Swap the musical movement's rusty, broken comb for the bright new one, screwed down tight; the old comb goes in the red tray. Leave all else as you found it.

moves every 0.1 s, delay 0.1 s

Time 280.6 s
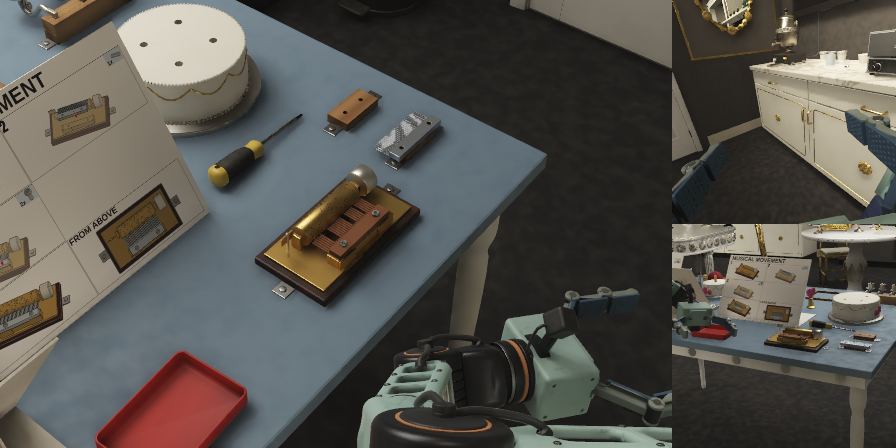C547 R594725416594514530532483407138e521654333

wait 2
R501502500498500501500
R501505499494501502500
R502509499490501504500
R502512499486501506500
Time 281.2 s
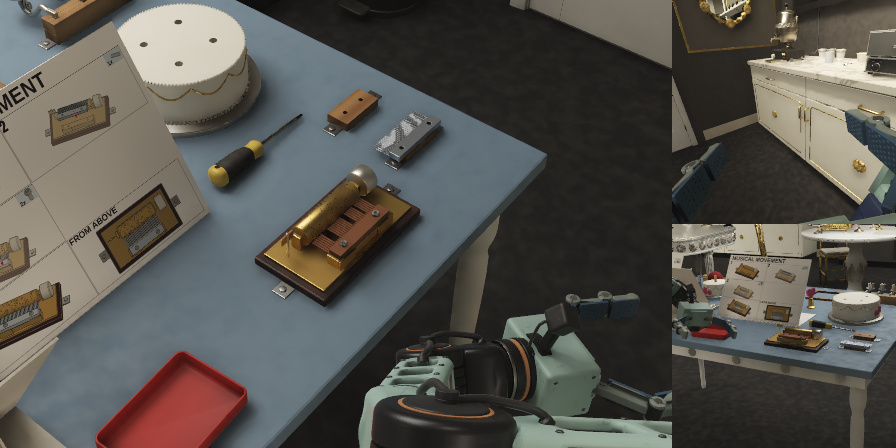C547 R594728415594519528532476408138e521651336

R502514498483501507500
R500516498481500509500
R498517498479499512500
R496518497477498515500e517464530
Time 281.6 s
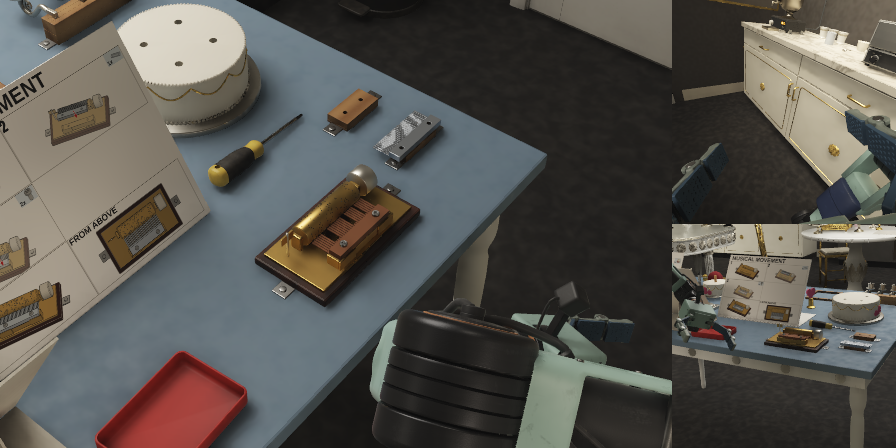C547 R594734414591538520536455418138e525639347

R493518498476496517500e522462532
R488516500476494518500e527460533
R485513503477492521500e534458534
R483509505479490522500
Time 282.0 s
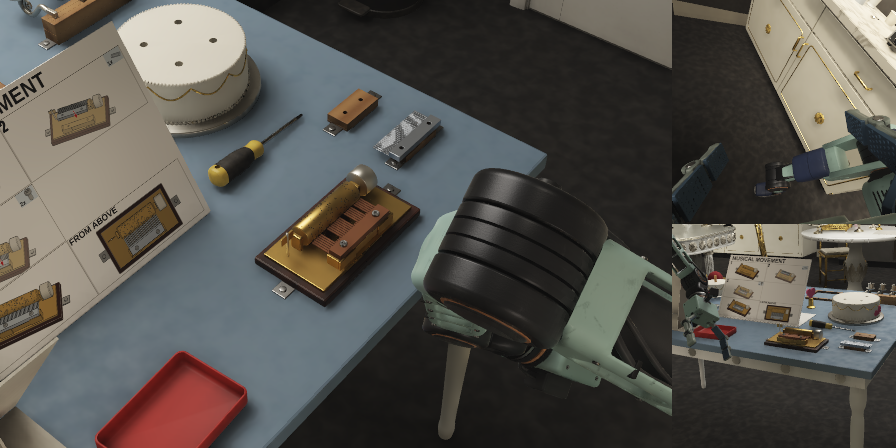C547 R590742414575565508557441443138e536622362

R482505507482487523500
R485502507483485523500
R493499503484484520500
R501499499486484516500
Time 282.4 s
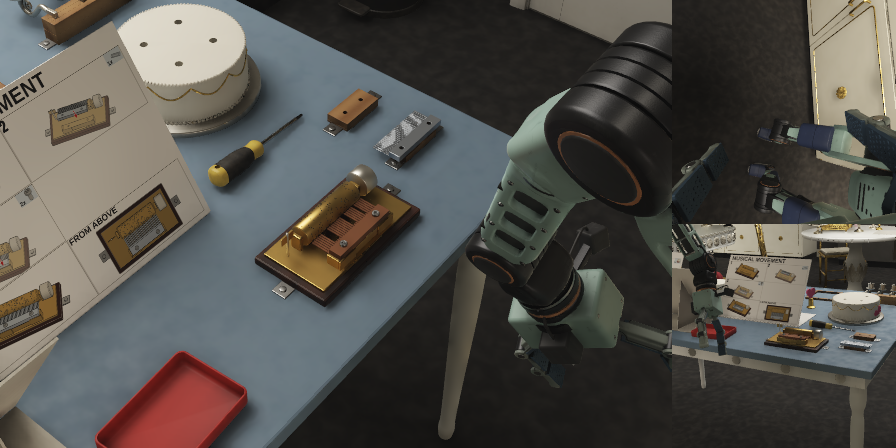C547 R584743416550587501584452473138e555606373

R501500498488483515500
R490501504491480516500
R472501515495476518500
R455498527501475519500
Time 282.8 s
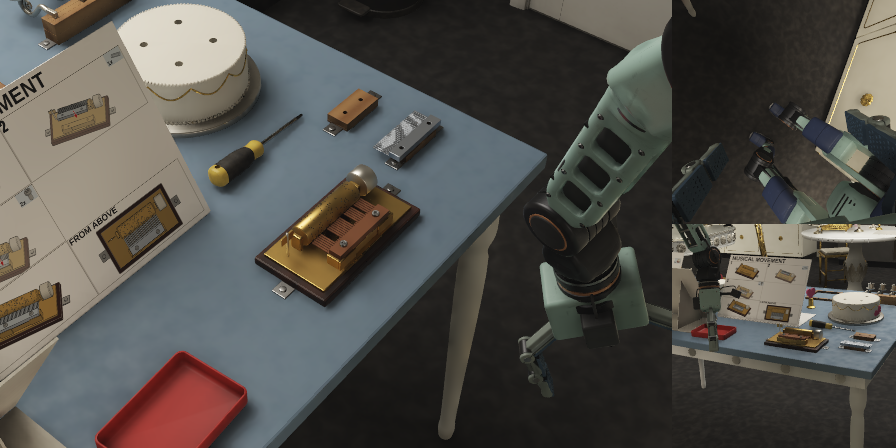C547 R578743418528596500596472508138e571599379

R446493534505475519500
R444488535508477518500
R447485534510479516500
R454483529510482513500
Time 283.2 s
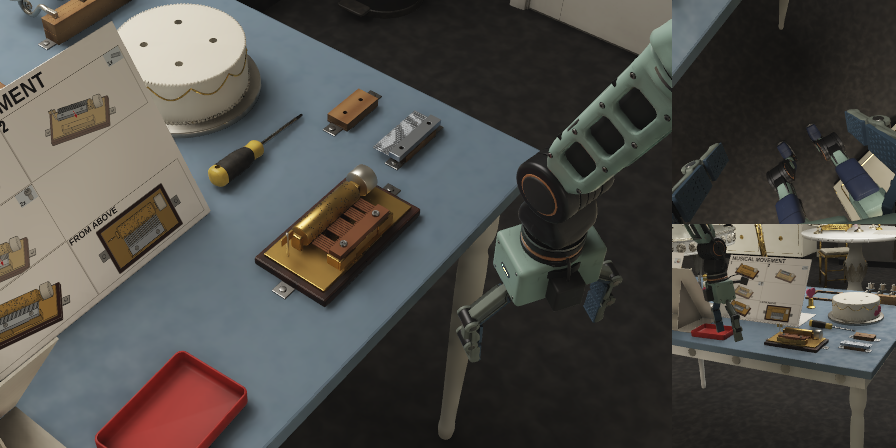C547 R555739433500599514592495540138e579596381

R461482526510485510500
R469483521509488508500
R477486516507491506500
R485491510505494504500e503499499
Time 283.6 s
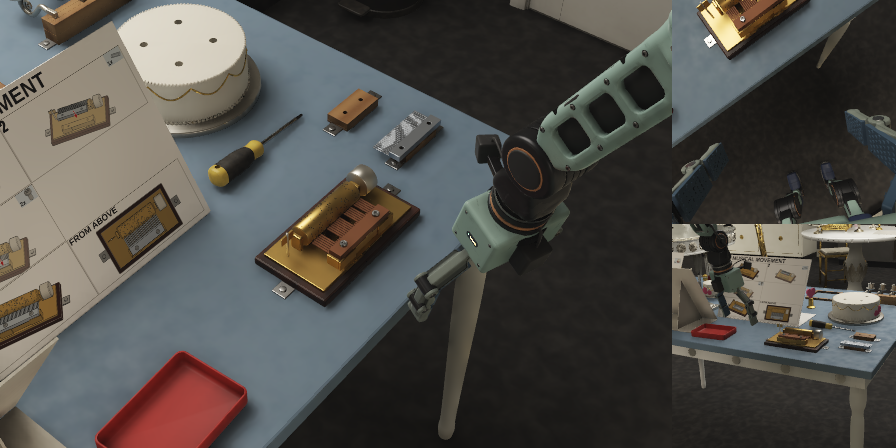C547 R541732442484596525583499556138e583595382

R492496505e500499499
R497498501501499501500e500499500
R500500500e501500500
Re501500500
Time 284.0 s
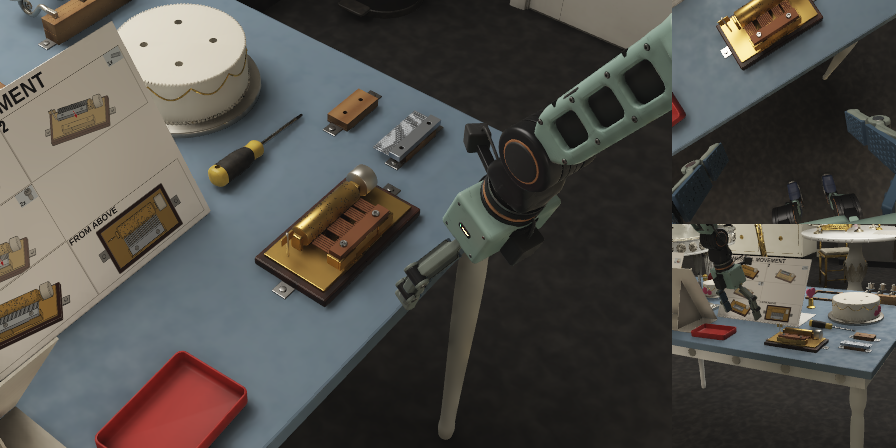C547 R539731443481595527581499559138e583595381

hold
B502500500
B510501500
B522501500
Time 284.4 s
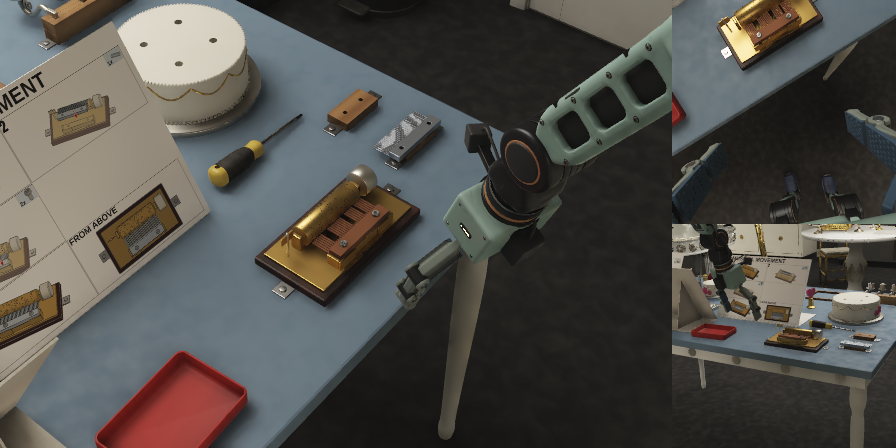C547 R538731444481594527581500559138e582595383

B535502500
B546503500
B555503499
B560503499
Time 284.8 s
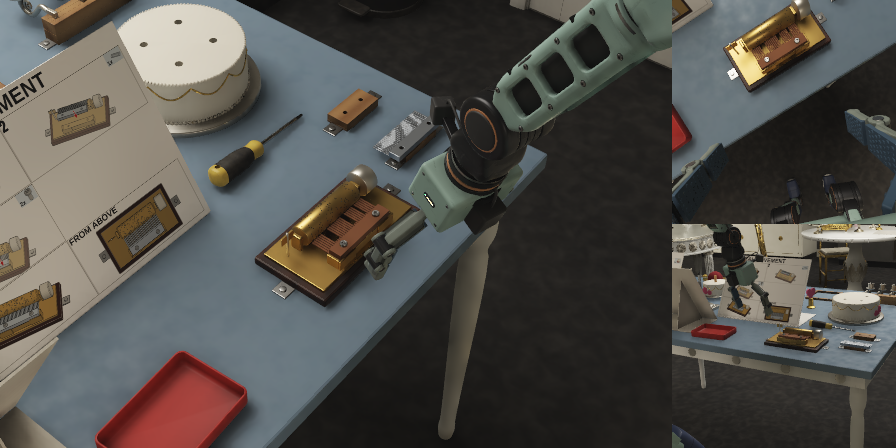C547 R526731459481594527581500558138e571595397

B563504500
B562504500
B559503500
B553503500
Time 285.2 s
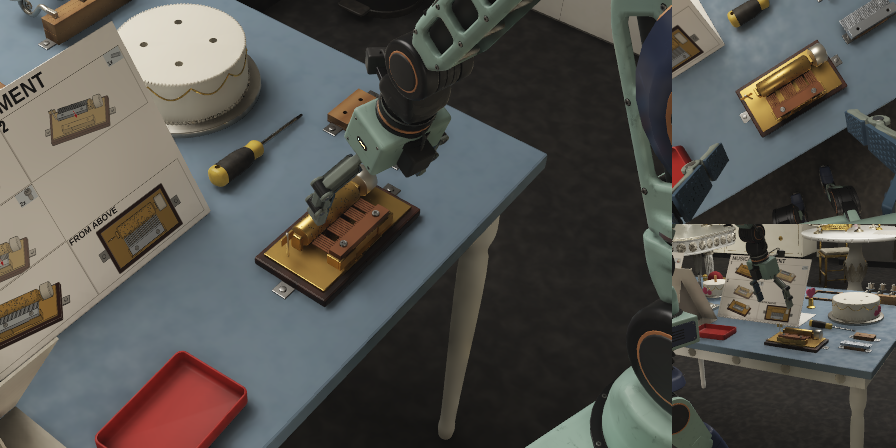C547 R509731480481595527581500558138e554595418

B543503500
B532502499
B519501499
hold
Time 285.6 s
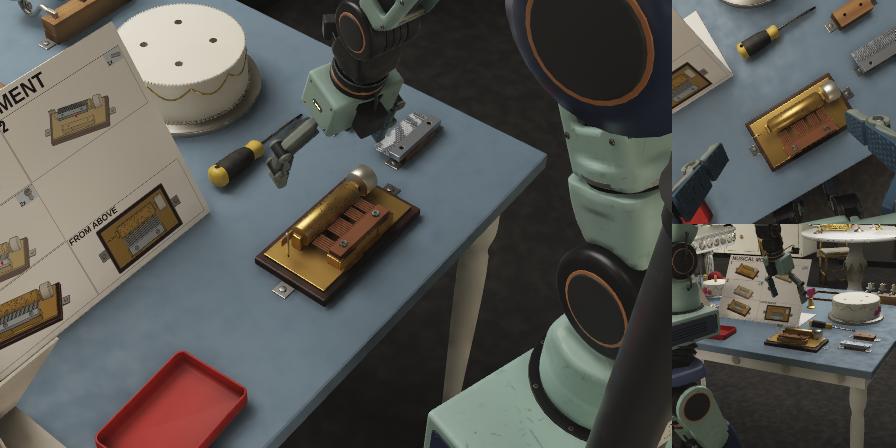C547 R500731492482595526581500558138e544595430

hold
hold
hold
hold
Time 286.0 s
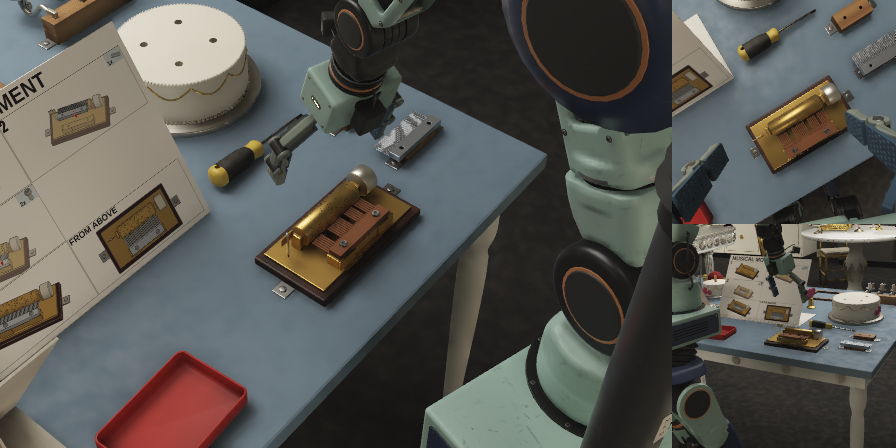C547 R500731491481595527581500558138e544595430

hold
R499500501500501500491
R492503508500504500500
R484507516499509500464
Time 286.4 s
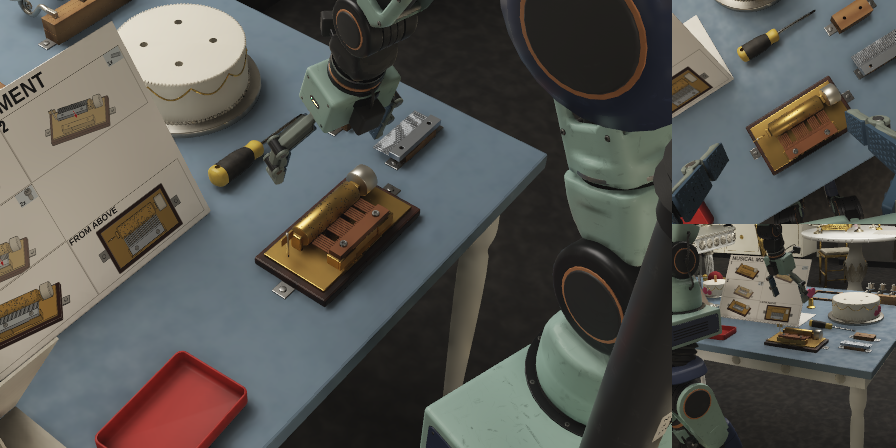C547 R498731493482595527583500556132e542596430

R475511526498517499500
R468514533498525499460
R463516537499532499460
R462516538500536499462
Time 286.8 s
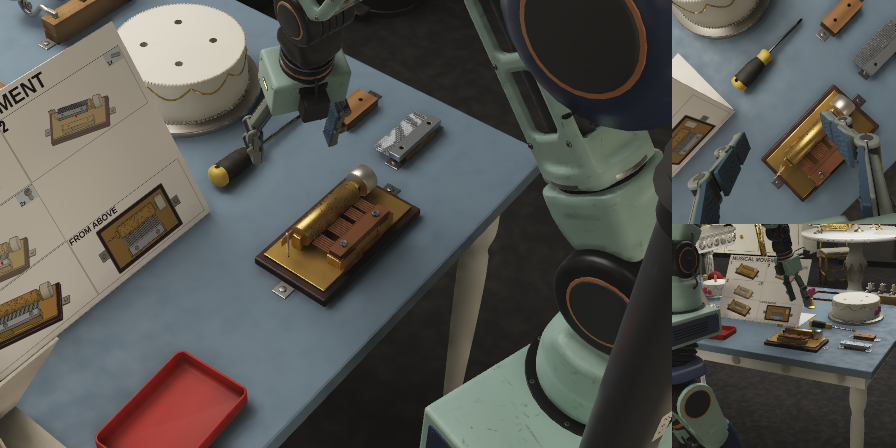C547 R485737506494596528597499523077e522607434

R462517538502537500500
R463520538504536500500
R466524535505532500500
R471528529505525501500
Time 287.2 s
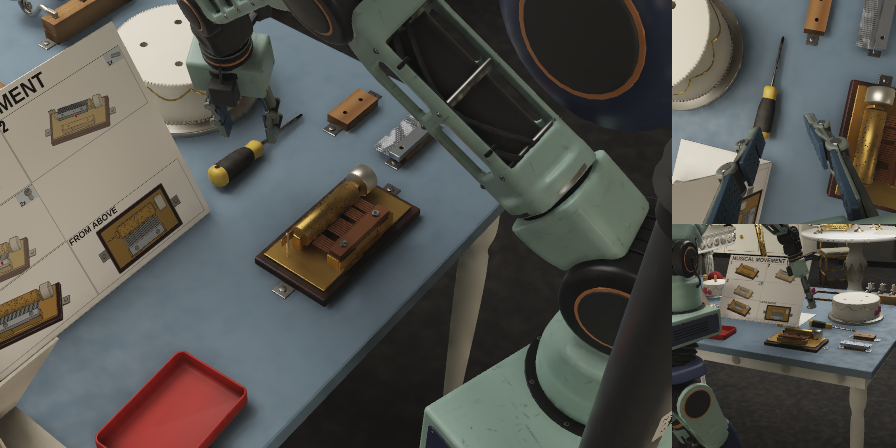C547 R469746522511595530596498471054e500633437

R483529518504515501500
R494526508502507501500
R499516502
hold
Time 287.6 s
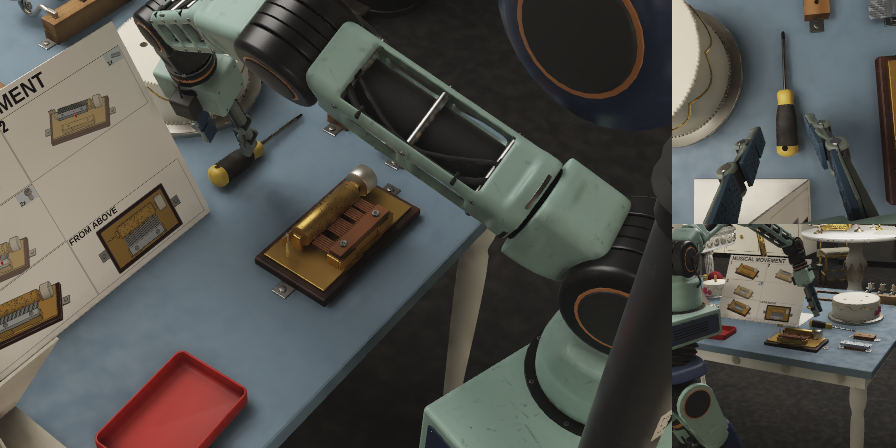C547 R464756527515594531590500457054e495648440

hold
hold
R501507502
R503514503
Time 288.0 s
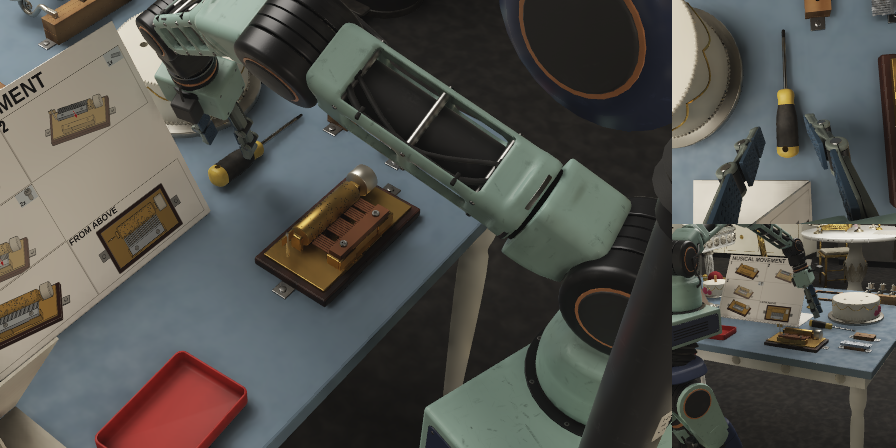C547 R464757527515594531590500457054e495648440

R503519503
R501519501
R500519500
R499516500
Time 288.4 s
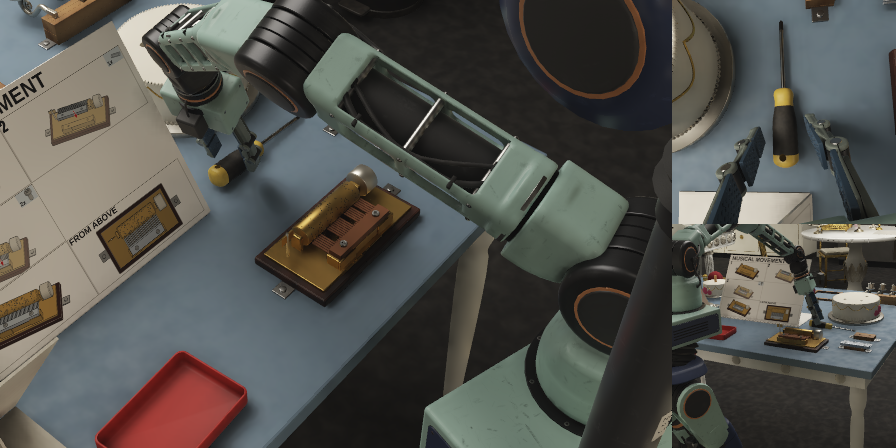C547 R465765527515594531590500457054e494653442

R500510500
R500503500
hold
R500500500500500500460
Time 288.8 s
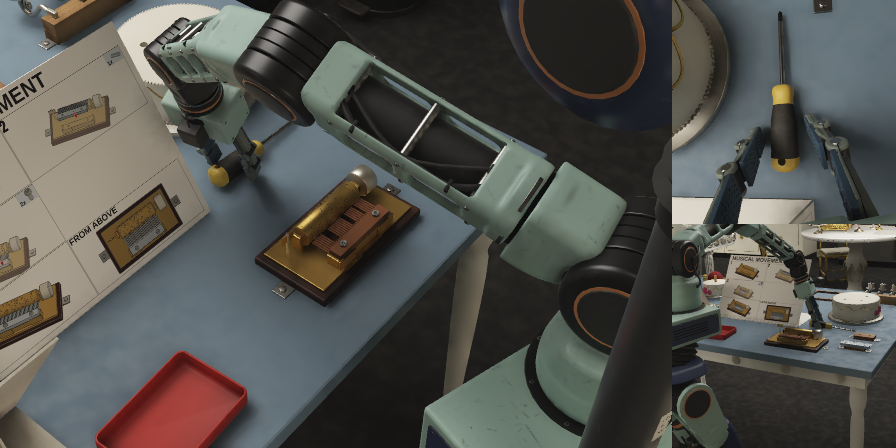C547 R465768527515594531590500457054e494655443

R500500500500500500460
R500500500500500500460
R500500500500500500460
R500500500500500500463
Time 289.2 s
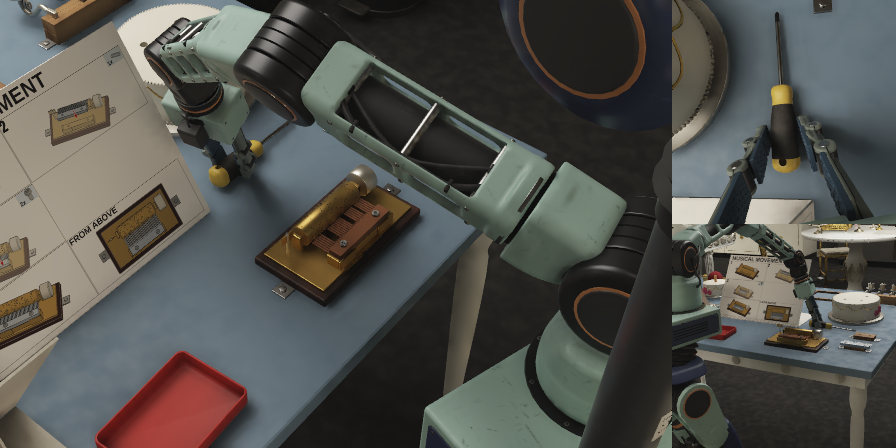C547 R465768527515594531590500457035e494655443

hold
hold
hold
R504500498
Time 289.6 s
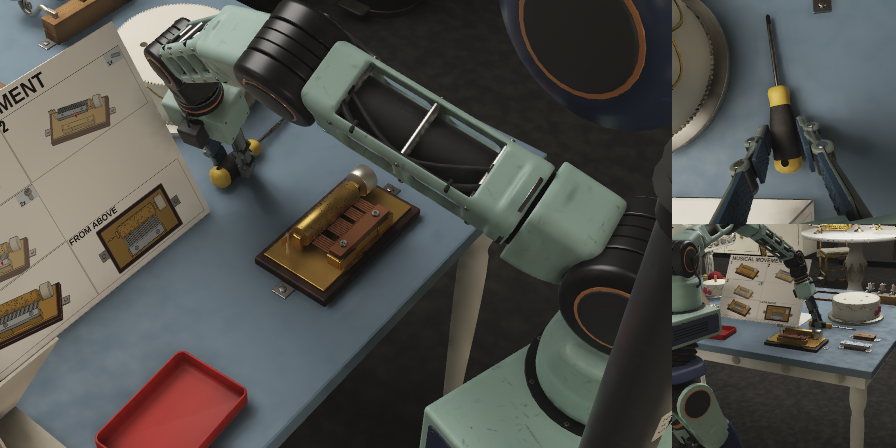C547 R465768527515594531590500457033e494655443

R508499496500500500510
R507499497500500500508
hold
hold
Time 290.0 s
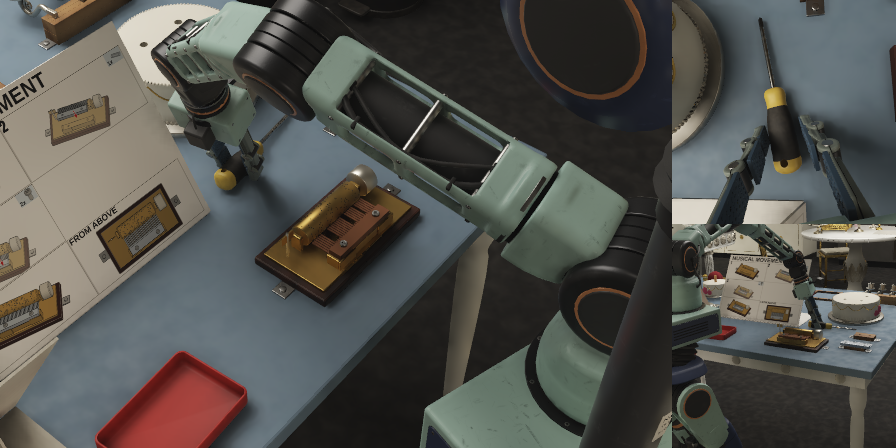C547 R467768526515594532590500457041e494653442

R500501500500501499500
R500501499500506500500
R499501498500510500500
R499500499500507500500
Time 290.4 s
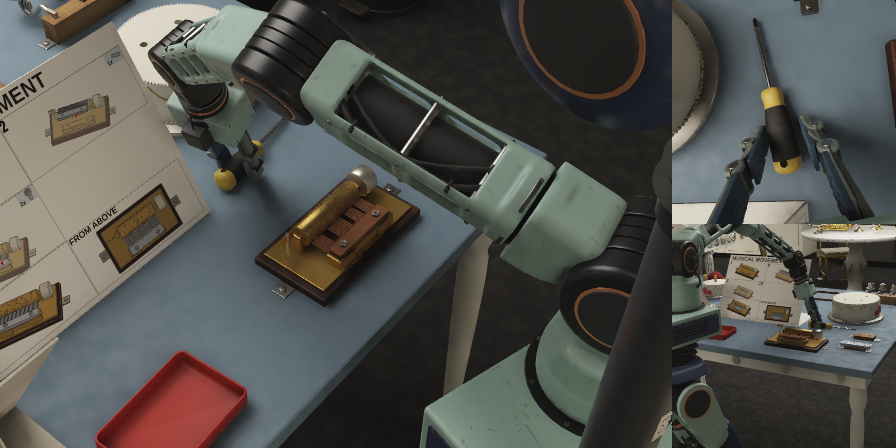C547 R467768526517594530587500450041e493655442

hold
hold
R500500500500500500460
R500500500500500500460
R500500500500500500460
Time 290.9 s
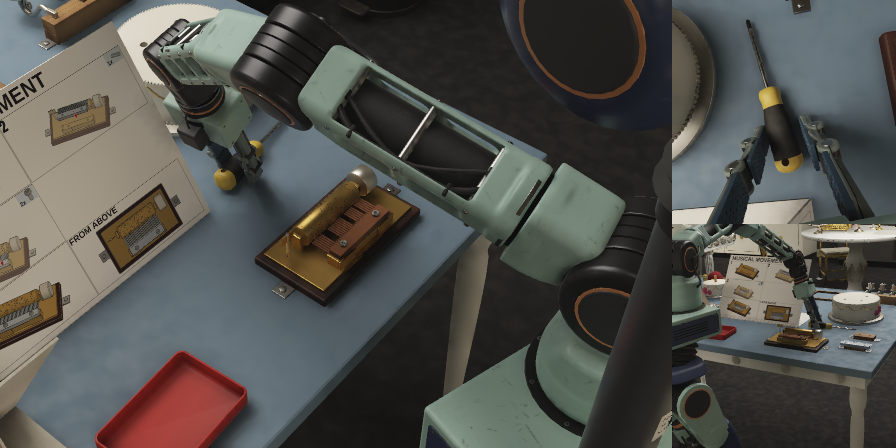C547 R467768526518594530585500448038e493656442

hold
hold
hold
hold
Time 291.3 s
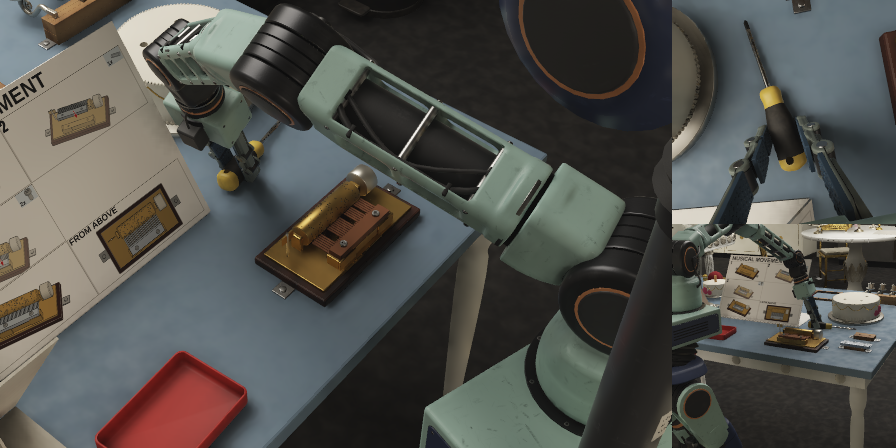C547 R467768526518594530586500448033e493656442

hold
hold
hold
R501500500
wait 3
R500494500
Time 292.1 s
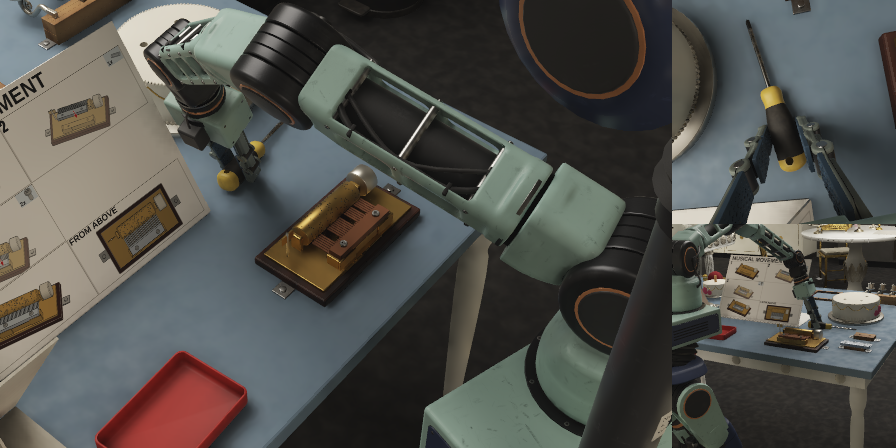C547 R467768526518594530585500448033e493656442

R500489500
R500485500
R500486500
R500491500
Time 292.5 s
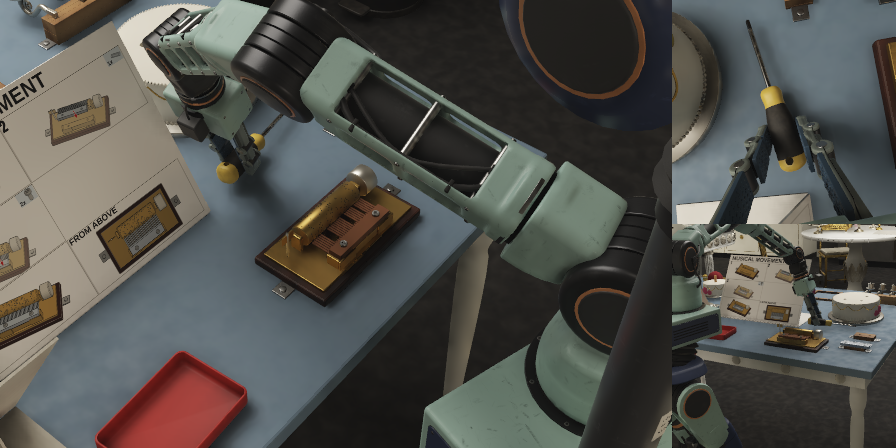C547 R467763526518594530585500448033e494652441

hold
hold
hold
R500489500
R500478500
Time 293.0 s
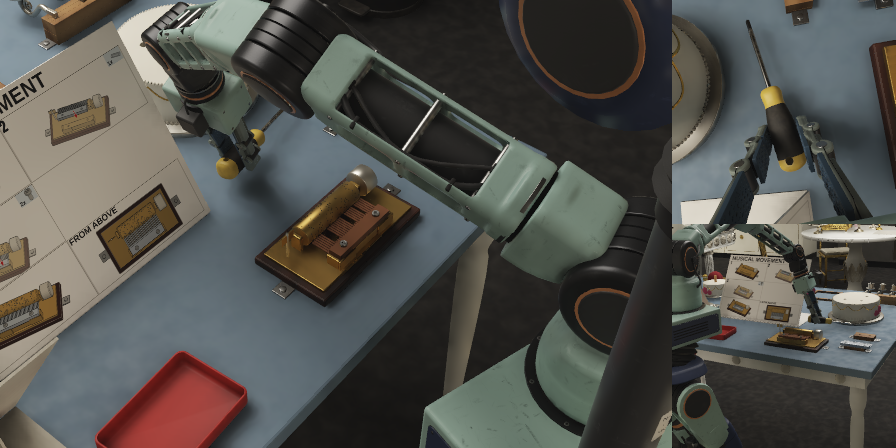C547 R467762526518594530585500448033e494650440

R500468500
R500465499
R500467499
R500472500
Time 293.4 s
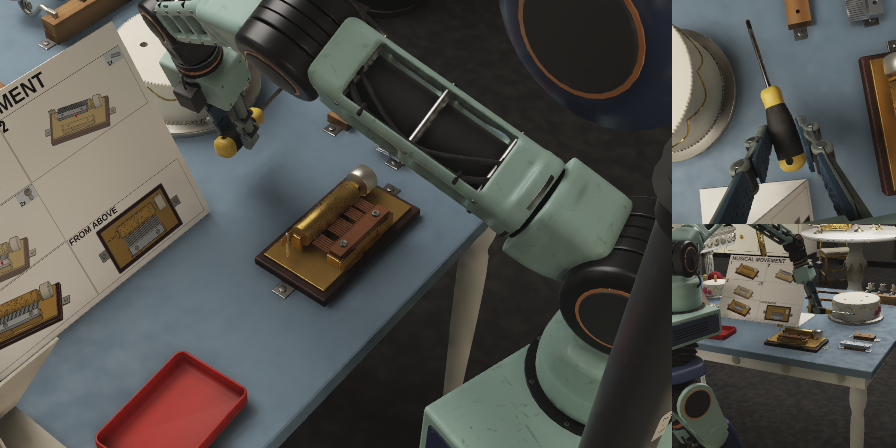C547 R467748526518594530585500448033e496641438

R500483501
hold
hold
hold
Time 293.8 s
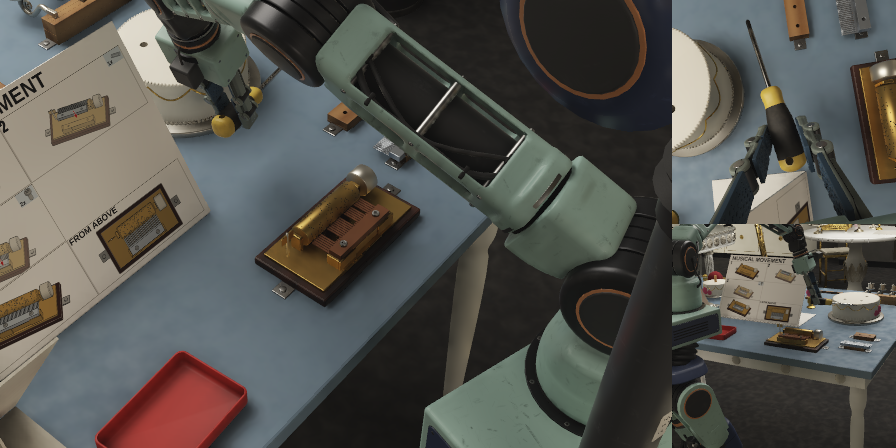C547 R467742526518594530585500448033e497639438

B498499500
B491495504
B480488510
R501498499501500500500 B467481516
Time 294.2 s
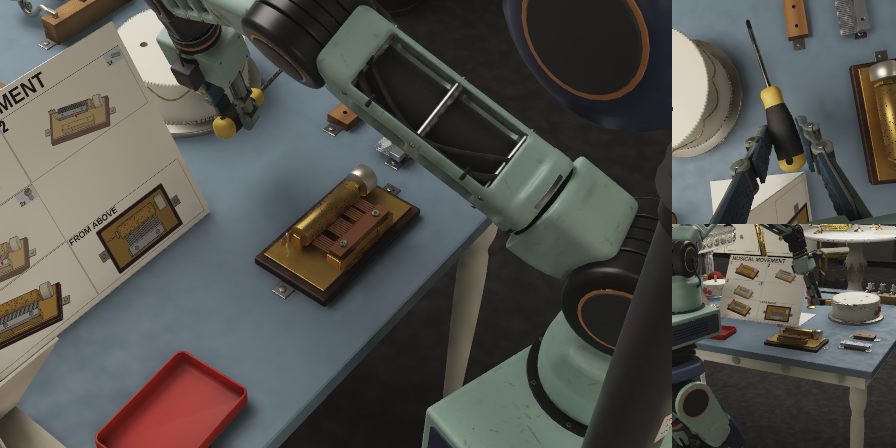C547 R468742524518594530586500449033e500640435

B458476520
B456474521
R500500500 B459476519
B468482515
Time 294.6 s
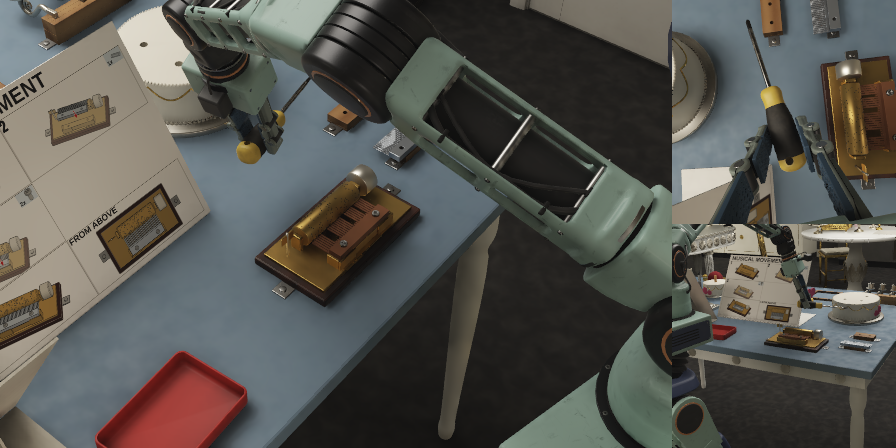C547 R480742509516594531589500454033e517639421

B482490508
hold
hold
hold
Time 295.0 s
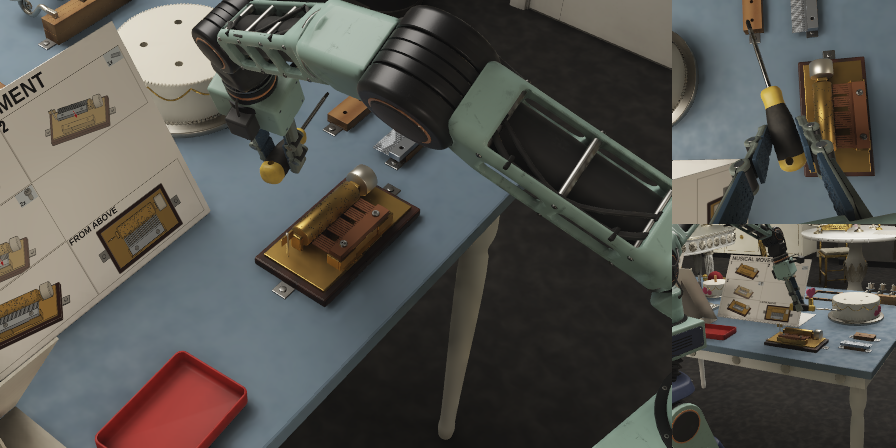C547 R485742504515594532590500456033e521639418

hold
hold
hold
R500487500499503505500
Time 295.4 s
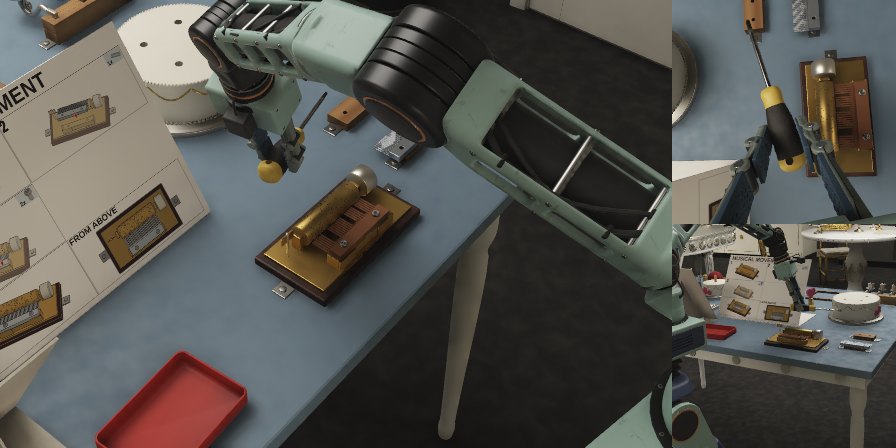C547 R484742504516594532590500456033e521639419

R501473500498507513500
R504457499494512523500
R506449498490517531500
R511447498486520536500
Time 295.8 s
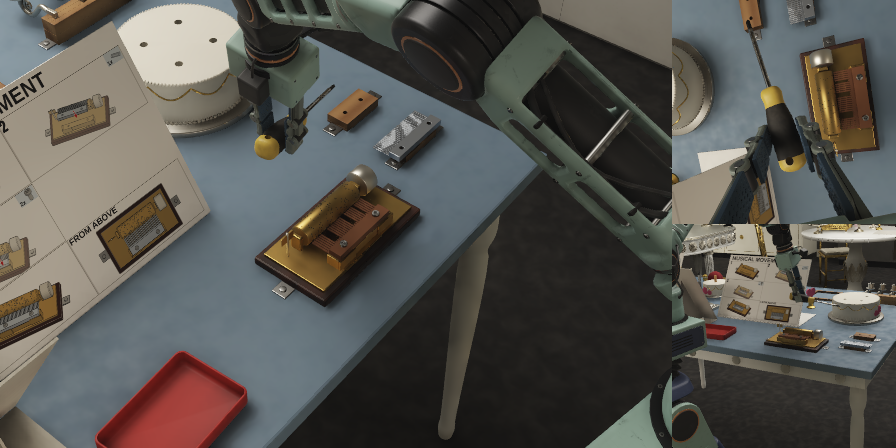C547 R485726504490597523577522440033e535620421

R517452496483521538500
R526459495479522538500
R534467493475520537500
R541480491472517536500e557492525
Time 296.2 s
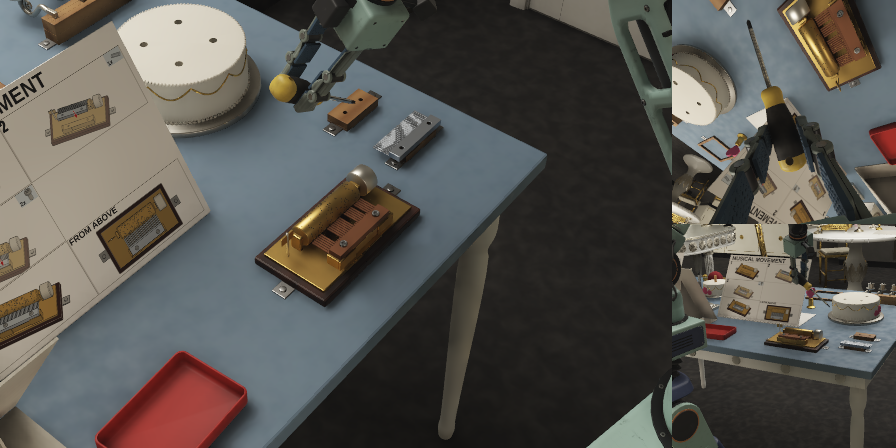C547 R496708501444582505536530412033e565604430

R547491491471515534500e548506530
R551502491471512531500
R550510491474509527500
R534518494482505518500
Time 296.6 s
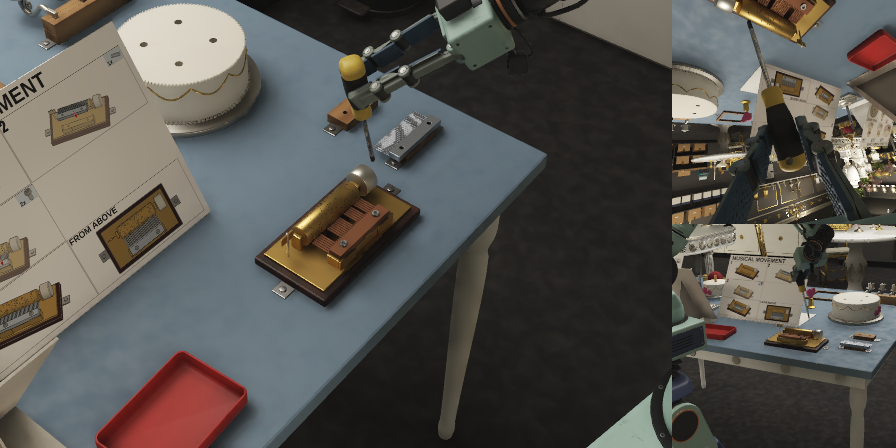C547 R517708498413548491510500400032e584610444

R514523497491502509500
R503517498
hold
hold
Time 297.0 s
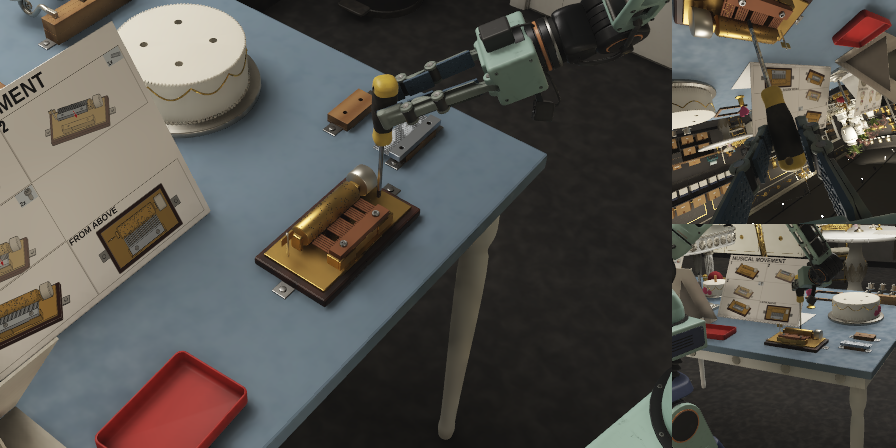C547 R521714497409540489508492401032e587616451

hold
hold
hold
R499500501
hold
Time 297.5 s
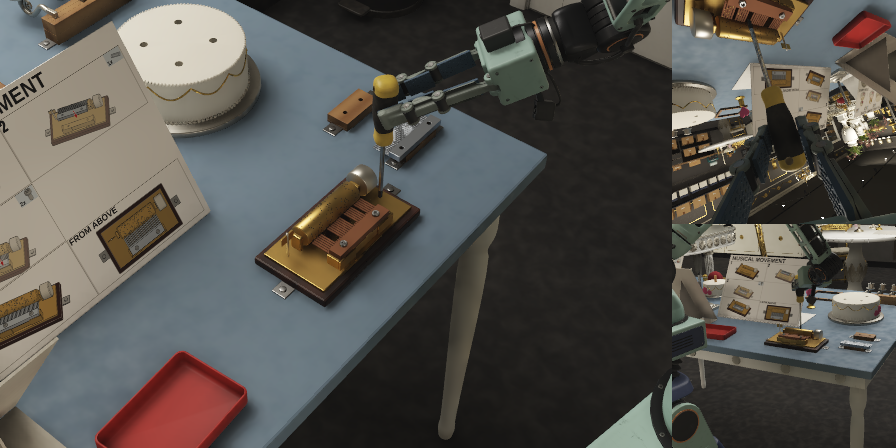C547 R521714497409541489508493401032e587616451

hold
hold
R499508499500501501500
R498517499
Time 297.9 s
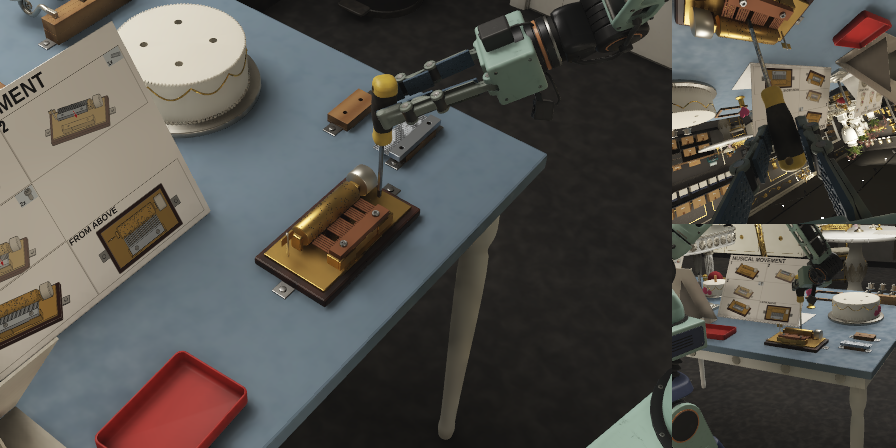C547 R520714498409541490508493401032e587617452

R498518499501501500500
R499514500501501500500
R500511499500501500500
R500510500
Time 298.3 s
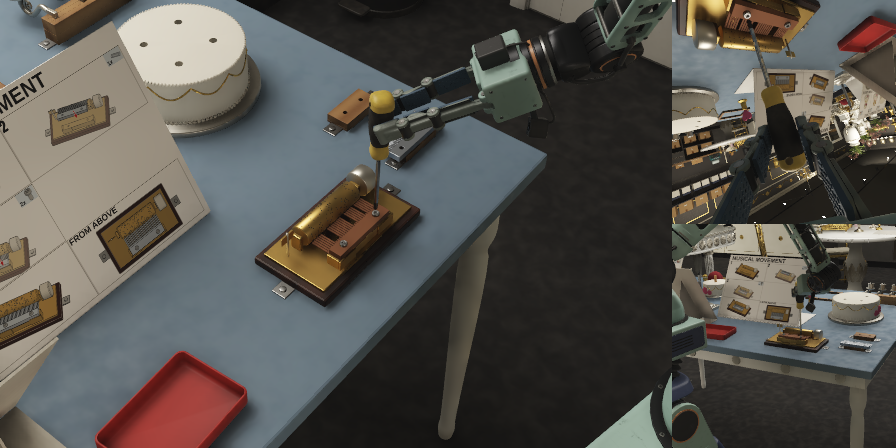C547 R520721497409540491507493400032e587621455

R500506500500500497500
R500505500500500492500
R500505500501499487500
R500504499502499484500
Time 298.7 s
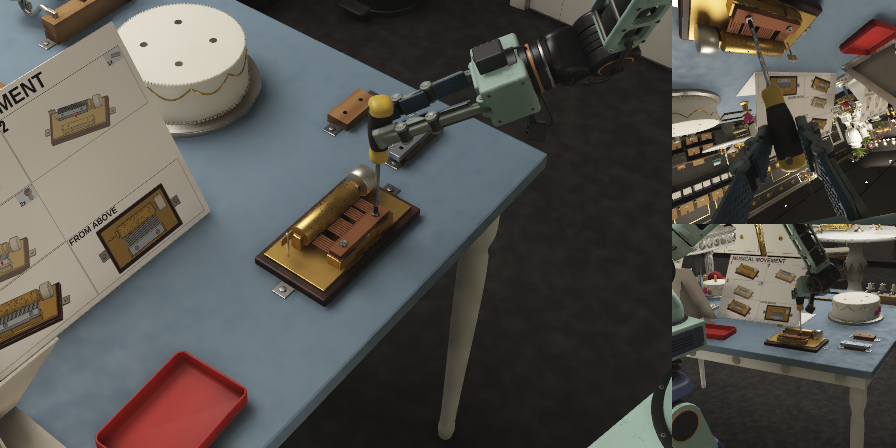C547 R519722497411545491507494400032e584618452

R500504500502500482500
R499504500501500481500
R500504500502500480500
R501504499502500479500
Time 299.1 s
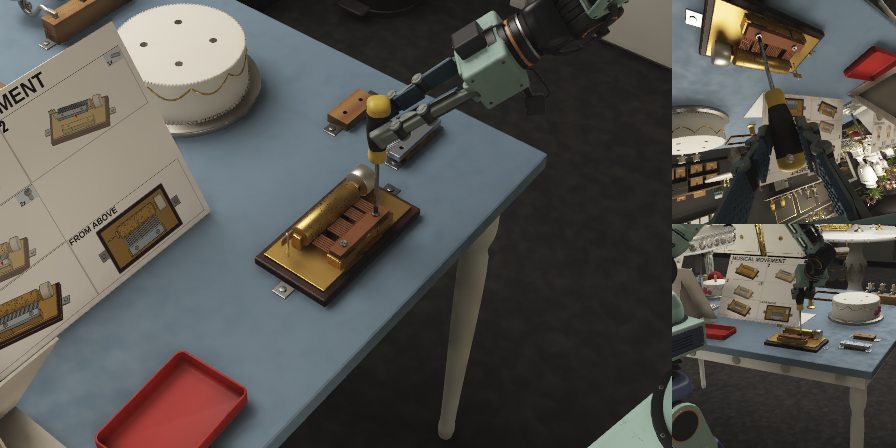C547 R518721497425566492507496400031e577610442

R501504498501500479500
R500504499501500478500
R500504499501500478500
R499504499502500478500
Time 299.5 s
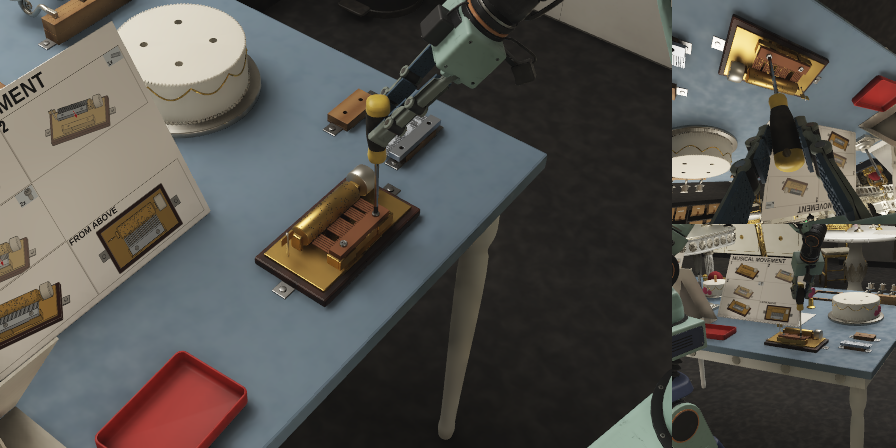C547 R518720497448585495507498400031e567606433

R498505499502500478500
R498505499502500478500
R499506499502500480500
R500506500501501481500
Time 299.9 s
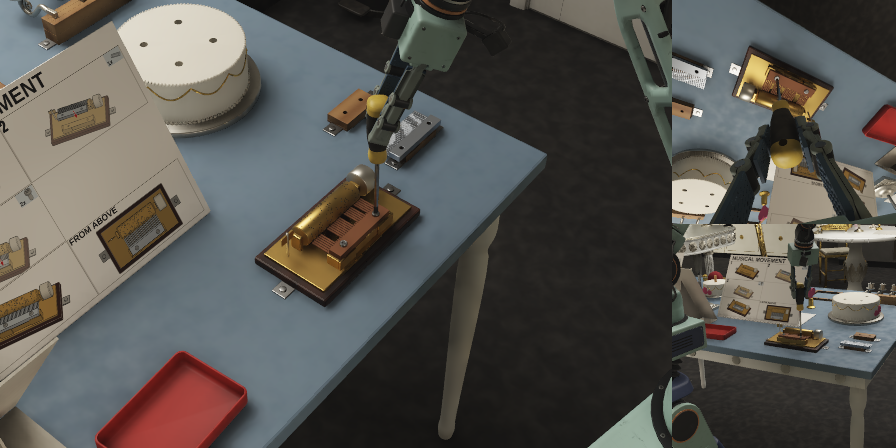C547 R517720497475597498507500400031e555607426

R500506500501501483500
R500506500501500486500
R501506500501500489500
R502506500500500493500
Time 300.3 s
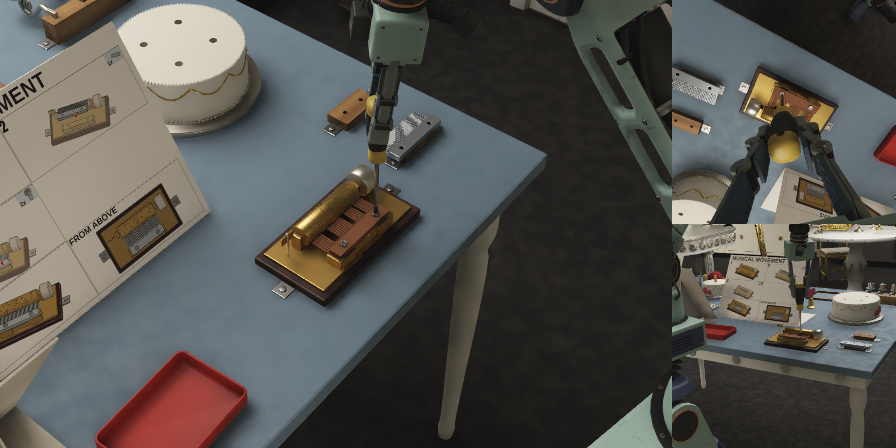C547 R516720497495600500507500400031e547611424

R502506500500500496500
hold
hold
R499505500
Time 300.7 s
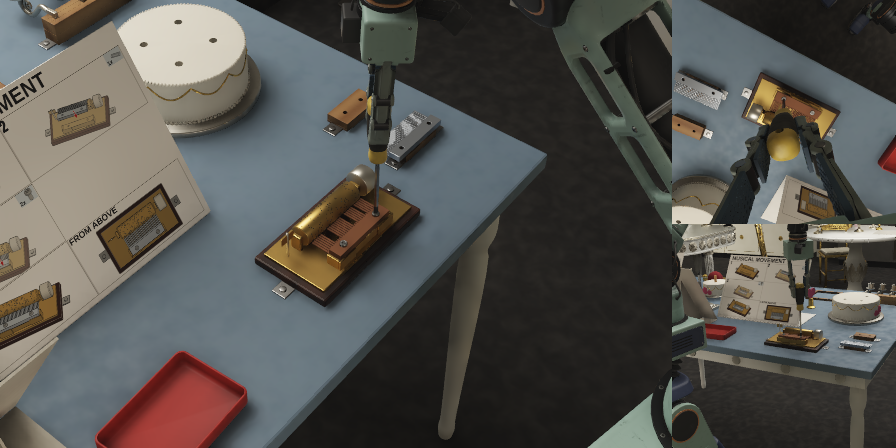C547 R516720497498600500507500400031e546612423

R497504500500496498500
R497504499500476498500
R499503497500454499500
R502503497500443501500
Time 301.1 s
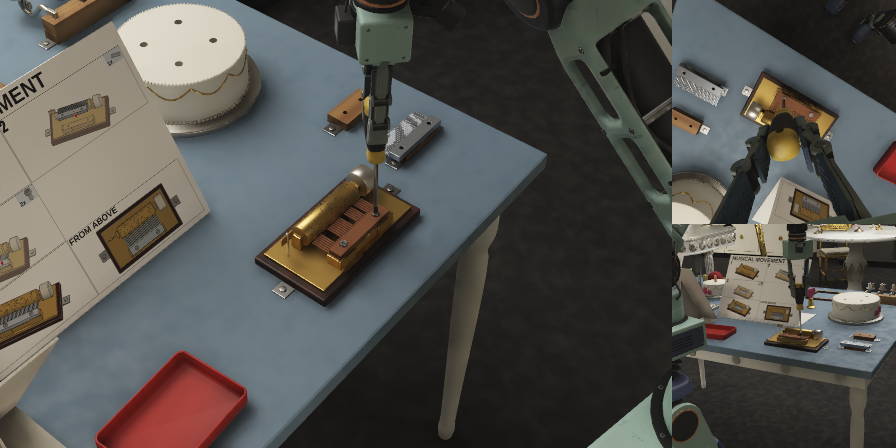C547 R515720496501600500531500405031e547612424

R503503497499442501500
R502503497499442500500
R502502497500441500500
R504502498500441500500
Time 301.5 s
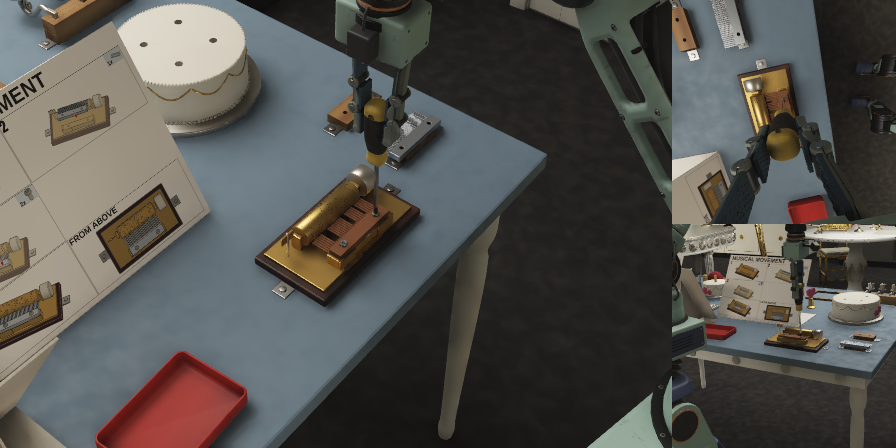C547 R516720495500600500593500463031e554608427

R504502499499441500500
R504502500499442500500
R504502500500442500500
R504502501500441500500
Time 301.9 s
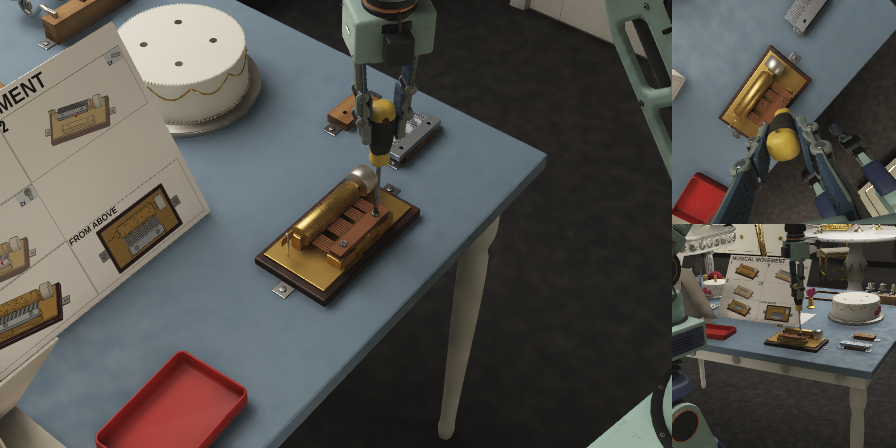C547 R518720495500600501587500549031e561607431

R504502502499442499500
R503502503499442499500
R503502503500442499500
R502502504500441499500
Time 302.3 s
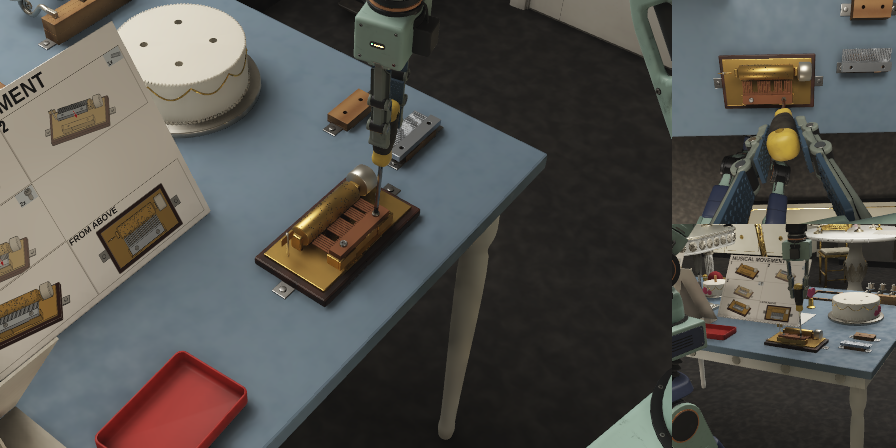C547 R519720496500600500519500598031e567607435

R501502505500441499500
R501502505500441499500
R500502504500443500500
R499502504500442499500
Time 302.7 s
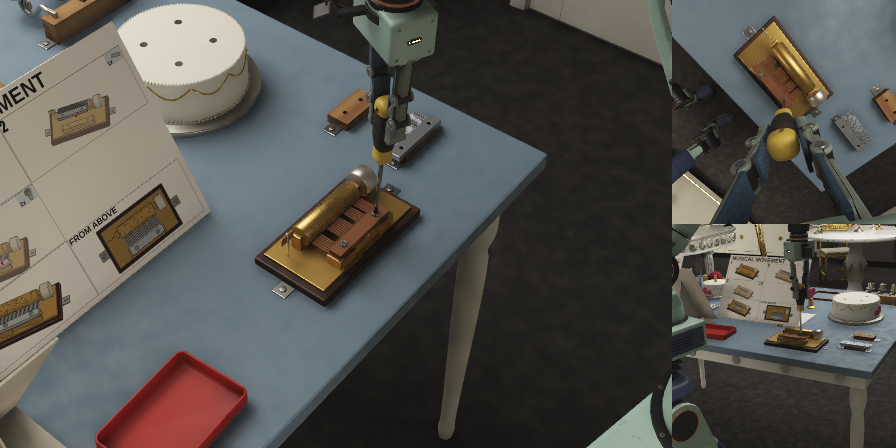C547 R519720497500600500436500576031e572609440

R498502503500441499500
R498502502500442500500
R498502502500442500500
R497502501500441500500
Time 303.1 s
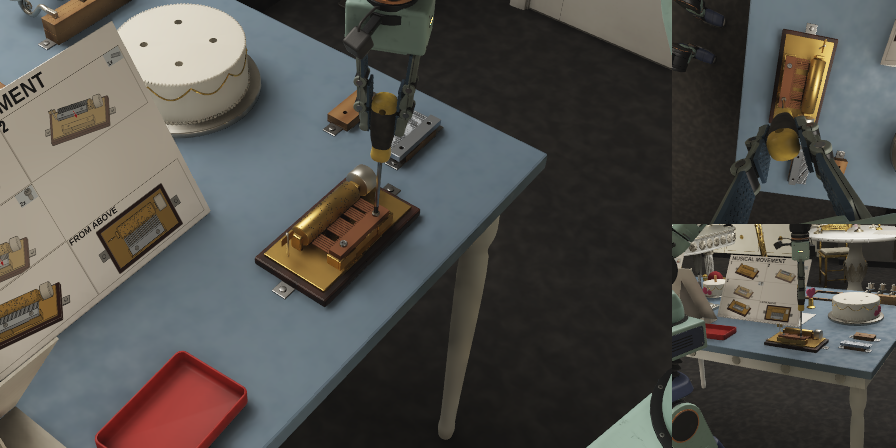C547 R518720498500600500400500499031e576613445

R497502500500446500500
R499502500500466500500
R500502501500488500500
hold
